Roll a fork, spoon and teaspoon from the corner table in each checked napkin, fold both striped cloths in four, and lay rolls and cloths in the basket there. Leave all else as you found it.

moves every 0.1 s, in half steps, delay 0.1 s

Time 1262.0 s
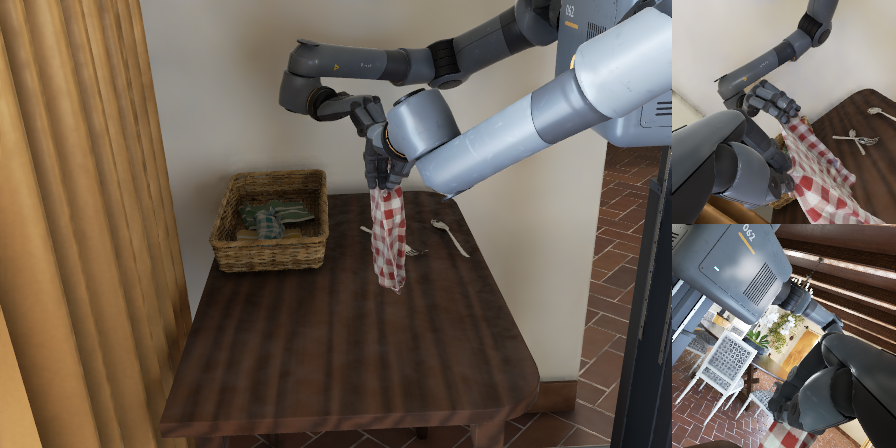C524 R519595542549574453547433443000t514544623i524548624m506554627r487553622e556574618 L517595496486592537515539409000t516452622i524441627m506448626r487452621e581524399

hold
R494502503501498508500 L496500498502488496500
R492502503500496516500 L494500499503476492500
R492500503500496520500 L494500497505472487500
R494500503500496520500r500495498 L492500497505470487500
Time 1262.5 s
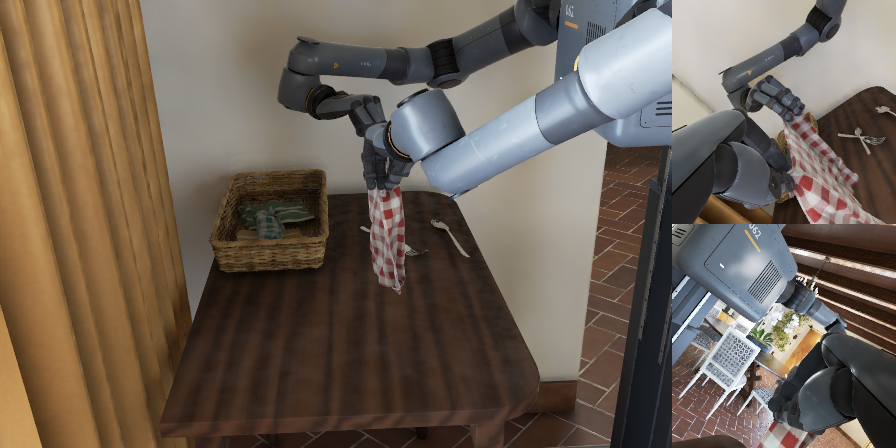C524 R518595542545576454552435444000t514544623i524548624m506554627r487552621e556574618 L517595496485592537524539411000t516452622i524441627m506448626r487452621e582524398

R492500503500496520500 L492502499505470489500
R492502503500496520500 L492502499505470489500
R492502503500496520500r500495498 L492500499505470489500
R492502501500496520500 L492500497505472487500
R492504501498496520500 L492502497505472487500
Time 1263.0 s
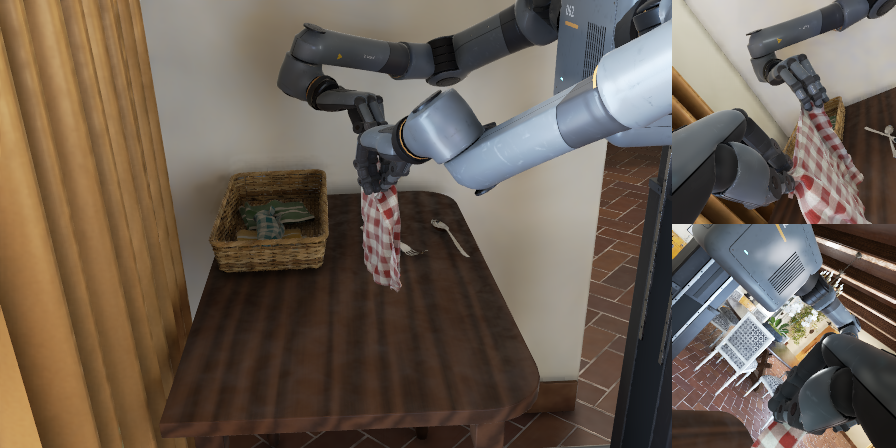C524 R515595542532583455565446446000t514544623i524548624m506554627r487551621e556573619 L515595496485592537550539423000t517452622i524442627m506448626r487452621e585527396

R492504503498496520500r500496498 L492502499505470489500
R492504503500496520500r500496498 L492504499503470490500
R494502503500496520500e501492506 L492502499503470488500
R494504503498494520500 L492502499505470487500
R492504503498492518500 L492504499505470487500
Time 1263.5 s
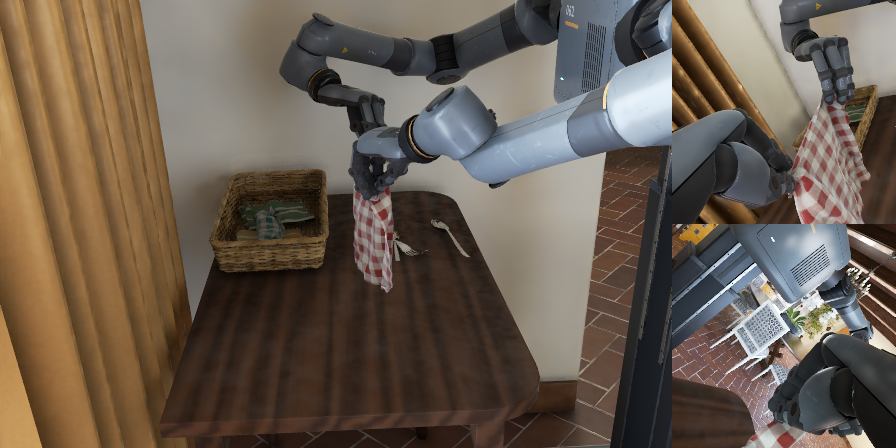C524 R513596542518587455576458450000t514544623i524548624m506554627r487549621e556572620 L513596496485592537573535441000t517452622i524442627m506449626r487452621e588533395

R492504503498492516500 L492504499503470488500e492508501
R492504503496492517500 L492504499503472488500e488504503
R492506503494490517500 L492504501503472488500
R492504503494490517500 L494504501503472488500
R494504503494490517500 L494504499503472490500
